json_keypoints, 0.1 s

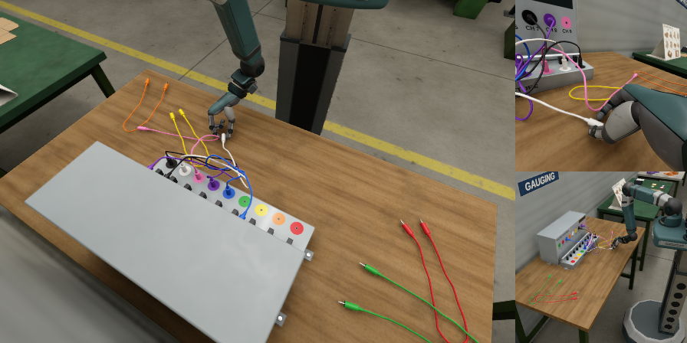R 457 -168 834, 50 25 -83, 44 -90 0, 7, tips 16 31 125, 15 63 125, 6 43 74. Camera 929 135 1447, -51 -20 -83, -35 94 -1
{"arm": {"points": [397.3, -197.0, 934.1, 451.3, -155.3, 834.4, 463.2, -179.8, 834.4], "thumb": [16.0, 30.8, 124.5], "index": [15.4, 62.7, 125.0], "middle": [6.4, 43.3, 74.3]}}

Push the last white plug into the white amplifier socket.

{"arm": {"points": [397.6, -197.3, 933.3, 452.8, -158.6, 833.4, 462.1, -177.7, 833.4], "thumb": [15.0, 35.8, 124.5], "index": [15.4, 58.7, 126.0], "middle": [6.3, 43.1, 74.0]}}
